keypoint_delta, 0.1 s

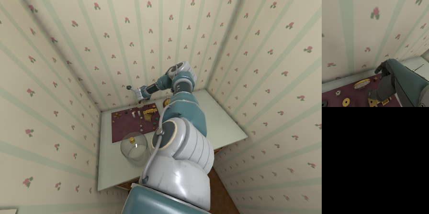R -160 649 643, -31 94 14, 42 0 91, 34, tips 15 13 124, 15 80 125, 6 43 74, -10 40 66, -21 39 60. Base. Head -73 49. Camera 791, 0 75 66, 100 0 0

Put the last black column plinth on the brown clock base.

R449517490500499488494499501t500500500i500500500m500500500r500500500l500500500 B500500500
